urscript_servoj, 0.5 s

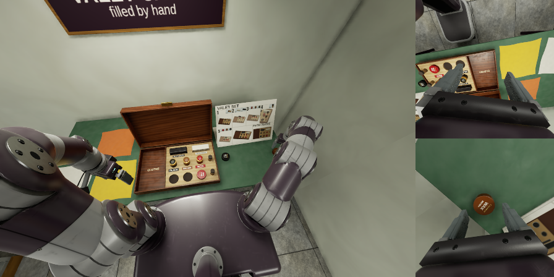R joints 46 67 19 51 0 42 -16, 422 -559 867, 0 -1 -100, 50 87 0, 75. L joints 35 -12 21 131 0 39 -55, 250 320 1125, 1 1 -100, 34 94 1, 94. Torso joints 806. Base. Head -8 55. Camera 13 -11 1671, 57 -8 -82, -14 -99 0
servoj([0.7961, 1.1705, 0.3357, 0.8934, -0.0024, 0.7335, -0.2755]) # right
rq_move(50) # right
servoj([0.6080, -0.2021, 0.3751, 2.2785, -0.0017, 0.6809, -0.9558]) # left
rq_move(0) # left
set_torso([0.806])
set_base([0.000, 0.000, 0.0000])
set_head([-0.1404, 0.9601])

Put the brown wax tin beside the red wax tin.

servoj([0.7997, 1.2820, 0.3171, 0.8181, 0.0059, 0.7107, -0.2851]) # right
set_base([0.000, 0.000, -0.0001])
